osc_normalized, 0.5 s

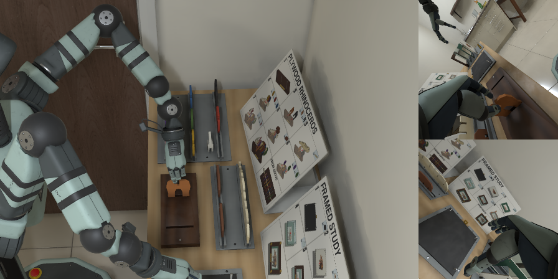R 454 -308 258, 0 0 -100, 100 0 0, 81, tips 13 -10 103, 18 89 104, 3 90 105, -11 90 102. L 462 108 103, 7 -6 -100, -6 100 -6, 9, tips 13 -24 105, 13 -55 106, 5 -37 62, -8 -33 55. Base. Camera 473 -968 1522, 5 65 -76, 100 -7 1

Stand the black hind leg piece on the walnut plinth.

[0.000, 0.002, 0.001, 0.000, 0.000, 0.000, -1.00, 0.000, 0.000, 0.000, 0.000, 0.000, 0.000, 0.000, 0.000, 0.000, 0.000, 0.000, 0.000, 0.167, 0.422, 0.092, 0.007, 0.025, 0.469, 0.77, 0.000, 0.000, 0.000, 0.000, 0.000, 0.000, 0.000, 0.000, 0.000, 0.000, 0.000, 0.000, 0.000, 0.000, 0.000]
